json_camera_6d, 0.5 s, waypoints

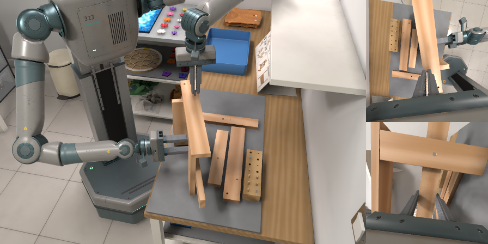R 46 80 1174, 100 -7 6, 1 71 70, 50. L 45 -118 1133, 2 71 70, -99 9 -5, 6. Base. Camera 1818, -1 -71 -71
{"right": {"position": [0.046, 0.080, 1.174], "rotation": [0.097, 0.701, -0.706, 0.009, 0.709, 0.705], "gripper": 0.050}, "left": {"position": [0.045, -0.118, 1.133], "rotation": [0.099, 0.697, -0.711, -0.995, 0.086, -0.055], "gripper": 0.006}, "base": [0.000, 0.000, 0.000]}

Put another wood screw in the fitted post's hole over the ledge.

{"right": {"position": [0.046, 0.080, 1.175], "rotation": [0.097, 0.700, -0.707, 0.006, 0.710, 0.704], "gripper": 0.040}, "left": {"position": [0.045, -0.116, 1.135], "rotation": [0.099, 0.696, -0.711, -0.995, 0.081, -0.060], "gripper": 0.046}, "base": [0.000, 0.000, 0.000]}
